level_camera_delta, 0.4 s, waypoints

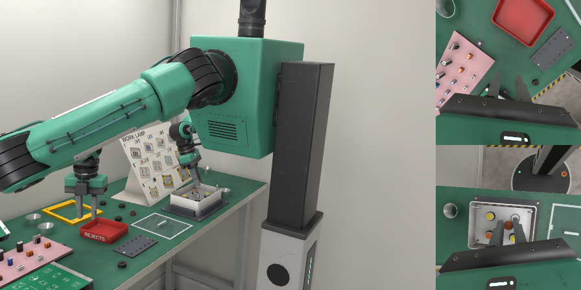R -46 516 1445, 37 93 -8, -26 2 -97, 20. L -357 505 1074, 0 100 0, 100 0 0, 29. Base. Camera 635, 1 24 97, 100 -6 0

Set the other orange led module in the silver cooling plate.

R502500483499499500480 L500500500500500500500 B500500500
